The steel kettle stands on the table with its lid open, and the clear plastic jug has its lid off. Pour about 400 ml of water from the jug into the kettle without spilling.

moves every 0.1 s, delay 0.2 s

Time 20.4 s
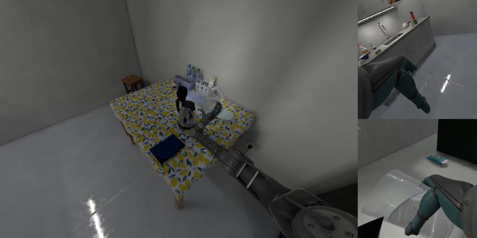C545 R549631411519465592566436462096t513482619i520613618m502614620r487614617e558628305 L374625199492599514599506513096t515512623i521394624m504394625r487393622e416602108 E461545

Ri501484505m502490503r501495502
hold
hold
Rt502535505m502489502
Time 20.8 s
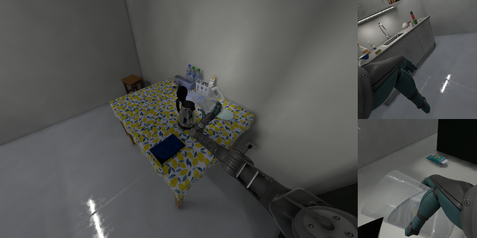C545 R550631412519465592566436462096t513482619i520613619m502614620r487614618e558628305 L374625199492599514599506513096t515512623i521394624m504394625r487393622e416602108 E461545

R500497502
R499496503500500498500
R497495503500500496500
R495493503500499494500
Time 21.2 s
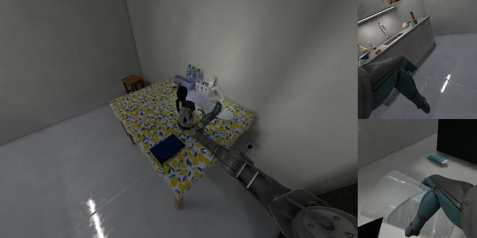C545 R550631412519465592566436462096t512481619i520612620m502613621r487613618e558628305 L374625199492599514599506513096t515512623i521394624m504394625r487393622e416602108 E461545

R493491503500499492500
R492490504500499491500
R492490504500499490500t503536506i500484505r501495502
R495490503500499490500
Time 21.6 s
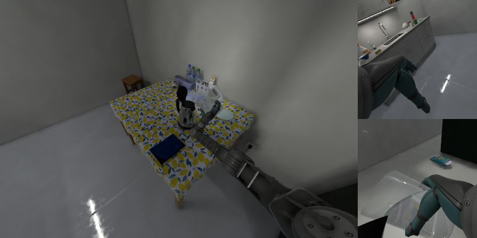C545 R547629412515464592562431463096t513482619i520612619m502613621r487613618e559628306 L374625199492599514599506513096t515512623i521394624m504394625r487393622e416602108 E461545

R499491502500500490500
R501491502500500490500t502537505i501482505m501488503r500494502
R501492502499500491500
R500493502500500493500
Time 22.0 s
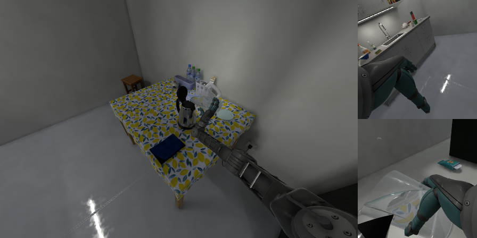C545 R545626413510463592552423464096t514482620i520612620m503613621r487613618e563628306 L374625199492599514599506513096t515512623i521394624m504394625r487393622e416602108 E461545

R500494501500500495500
R499495501500500496500
R500496502500500497500
R501496502500500498500t501538505m502487503
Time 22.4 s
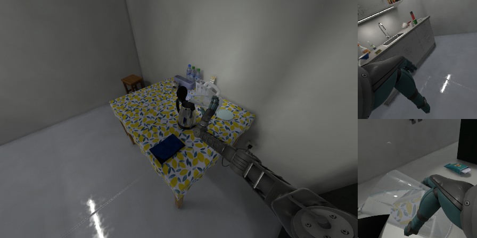C545 R545624413506463593543417464096t515482620i520612620m502613621r487613618e568628306 L374625199492599514599506513096t515512623i521394624m504394625r487393622e416602108 E461545

R501496502500500498500
hold
R500497501501500498500
hold
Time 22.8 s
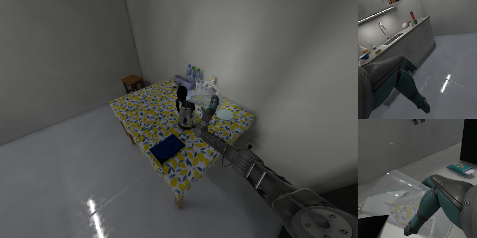C545 R545623413505464593541416465096t515482620i520612620m503613622r487613618e571628305 L374625199492599514599506513096t515512623i521394624m504394625r487393622e416602108 E461545

R500496502
R500496502500500499500
Re505498502
R500497501500500499500
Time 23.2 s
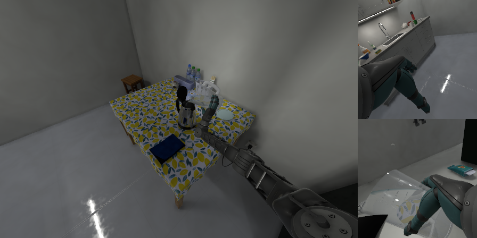C545 R545623413504463593539415465096t515482620i520612620m503613622r487613618e571628306 L374625199492599514599506513096t515512623i521394624m504394625r487393622e416602108 E461545

hold
R500497501500500498500
hold
hold
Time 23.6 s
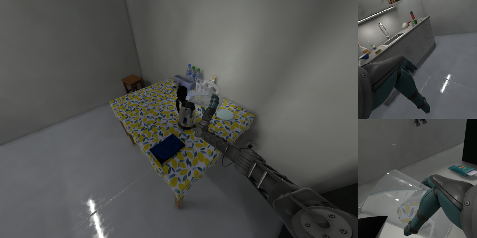C545 R545622413504464593538415465096t515482620i520612620m503613622r487613618e572627306 L374624199492599514599506513096t515512623i521394624m504394625r487393622e416602108 E461545

R500497502501500499500
hold
R500497502500500499500
R500497501500500498500
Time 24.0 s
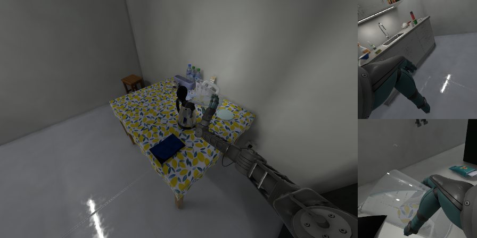C545 R545622413503463593537414465096t515482620i520612620m503613622r487613618e573627306 L374624199492599514599506513096t515512623i521394624m504394625r487393622e416602108 E461545

hold
R500497501
R500497502500500499500
R500497502
